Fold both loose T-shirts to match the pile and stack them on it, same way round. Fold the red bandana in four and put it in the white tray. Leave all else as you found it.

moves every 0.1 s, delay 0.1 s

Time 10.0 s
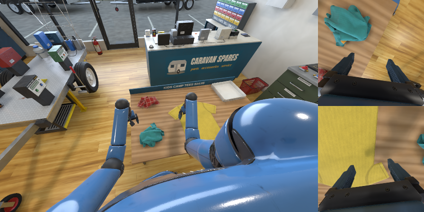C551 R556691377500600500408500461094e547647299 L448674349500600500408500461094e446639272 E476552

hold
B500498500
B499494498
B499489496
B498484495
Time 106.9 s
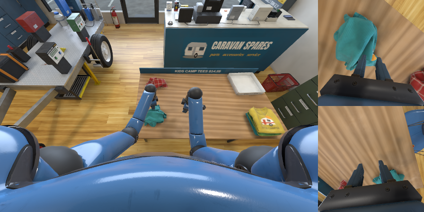C560 R549675348500599514466513407044e552649267 L486695364500600500467500594030e459641289 E500560

L500506500
L500506500
L500505500
L500505500
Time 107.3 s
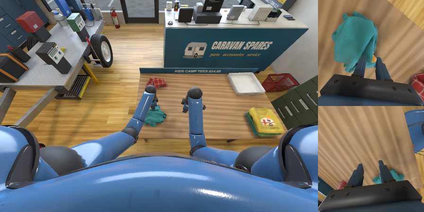C560 R549675348500599514466513407044e552649267 L486698364500600500467500594030e459641289 E500560

L500505500
L500505500
L500505499
L500505499
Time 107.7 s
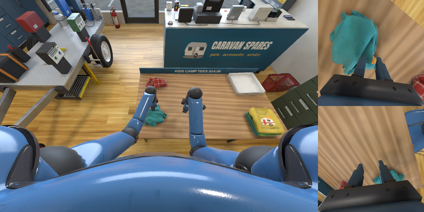C560 R549675348500599514466513407044e552649267 L486700364500600500467500594030e459641289 E500560

L500505500
L500505500
L500505500
L500506500
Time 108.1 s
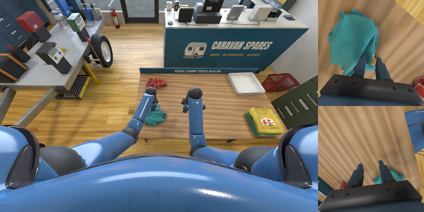C560 R549675348500599514466513407044e552649267 L486702364500600500467500594030e459641289 E500560

L500506500
L500505500
hold
hold
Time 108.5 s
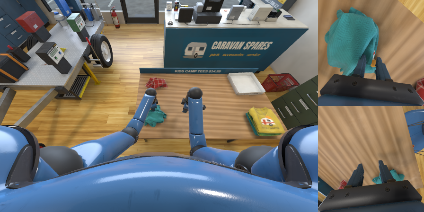C560 R549675348500599514466513407044e552649267 L486705364500600500467500594030e459641289 E500560

hold
L500500499500500500493
L501501498500500500485
L501501497
L501500497500500500484
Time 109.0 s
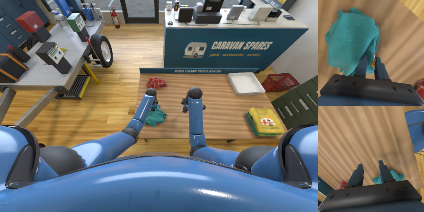C560 R549675348500599514466513407044e552649267 L487705364500600500467500594017e459641289 E500560

L500500498
L500501498500500500495
L501501498
hold
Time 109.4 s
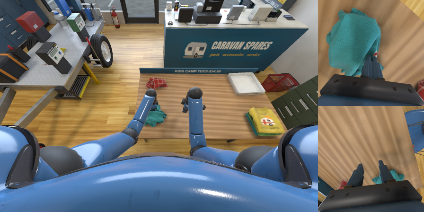C560 R549675348500599514466513407044e552649267 L487706363500600500467500594004e459641288 E500560

L500500499
L500500499
hold
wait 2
L500496500501500500500
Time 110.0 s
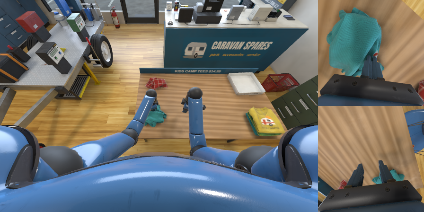C560 R549675348500599514466513407044e552649267 L487706362500600500467500594004e459641287 E500560

L501491500502500501500
L501487500502500501500
L501484500502500500500
L502479500504500500500
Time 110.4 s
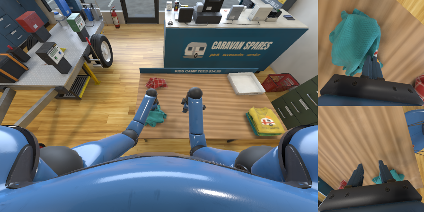C560 R549675348500599514466513407044e552649267 L487701362500600503467497594004e459642286 E500560

L504475501505501500500
L506474500506501500500
L508475500507500500500
L508475500508500500500
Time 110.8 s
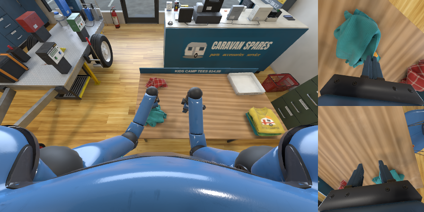C560 R549675348500599514466513407044e552649267 L490689362500599513468488594004e459644282 E500560

L509475500507500500500
L510475499506500500500
L509476499506500500500
L509479499505500500500
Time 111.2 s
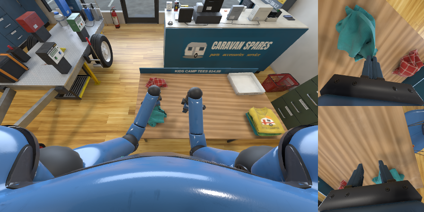C560 R549675348500599514466513407044e552649267 L493679362500598522468480592004e460644281 E500560

L507483499504500500500
L505487499
L504491499502500500500
L502495500
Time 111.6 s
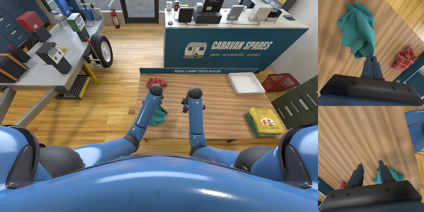C560 R549675348500599514466513407044e552649267 L496673362500596527468475591004e461644280 E500560

hold
hold
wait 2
L501494501502500500500
L502487501504501499500
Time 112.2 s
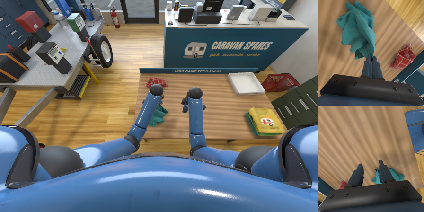C560 R549675348500599514466513407044e552649267 L497672362500596527468474591004e461644280 E500560

L503479502507501498500
L503473503509501498500
L504465504511502497500
L505460505512503496500
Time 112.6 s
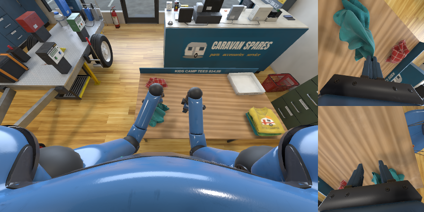C560 R549675348500599514466513407044e552649267 L498664363503593537468466588004e461644279 E500560

L505457505513502497500
L505457505513502497500
L505457505512502497500
L505457505512502497500
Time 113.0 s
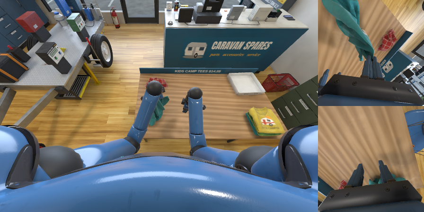C560 R549675348500599514466513407044e552649267 L500645365509584553469452582004e462644279 E500560

L504456505512503496500
L504456504512504495500
L504456504513505495500
L504456505513506495500
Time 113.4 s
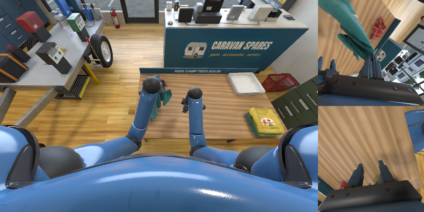C560 R549675348500599514466513407044e552649267 L502626367517573567469440574004e464643282 E500560

L504456505512506495500
L504456504512506495500
L504456504512506494500
L503456503512505494500
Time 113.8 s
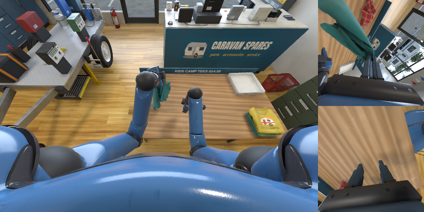C560 R549675348500599514466513407044e552649267 L504607369529557577470429564004e466640286 E500560

L503455503512505495500
L503455503512506495500
L503455503512506495500
L503457503511505495500
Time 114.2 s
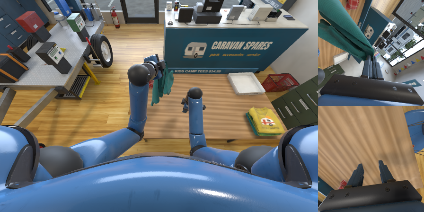C560 R549675348500599514466513407044e552649267 L505587370540540583469421553004e467636293 E500560

L503462503510505495500
L502468502508504496500
L501476501506503497500
L501483500505502498500
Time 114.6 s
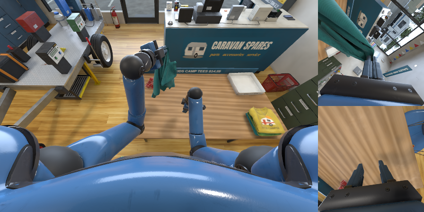C560 R549675348500599514466513407044e552649267 L506570372548525584467417544004e468632300 E500560

L501491500
hold
hold
hold
